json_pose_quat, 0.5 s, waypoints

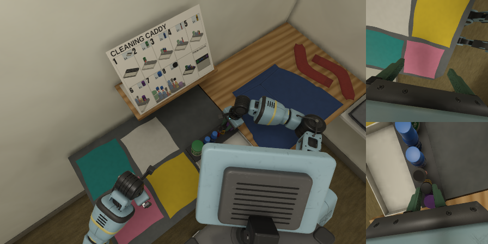R 482 -341 112, 3 22 -97, 100 -9 1, 27. L 435 202 284, 0 0 -100, -100 0 0, 110. Base. Camera 259 123 1210, 32 -24 -92, -60 -80 0
{"right": {"position": [0.482, -0.341, 0.112], "rotation": [0.074, -0.732, -0.672, -0.086], "gripper": 0.027}, "left": {"position": [0.435, 0.202, 0.284], "rotation": [0.002, -0.706, 0.708, 0.001], "gripper": 0.110}, "base": [0.000, 0.000, 0.000]}

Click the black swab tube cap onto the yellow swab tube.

{"right": {"position": [0.482, -0.341, 0.104], "rotation": [0.073, -0.732, -0.672, -0.086], "gripper": 0.000}, "left": {"position": [0.436, 0.202, 0.285]}}
